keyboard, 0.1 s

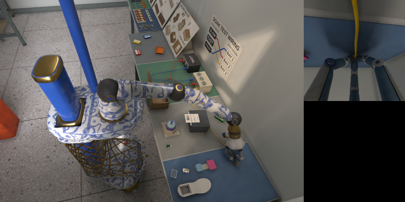R 505 983 346, 21 80 -57, 95 -31 -9, 3, tips 0 -11 145, 11 8 145, -3 2 140. Base. Camera 1808, 3 80 60, 100 -4 0

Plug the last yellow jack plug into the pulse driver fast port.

> r9 w1 x3 thumb 0 1 -1 index -1 -1 -1
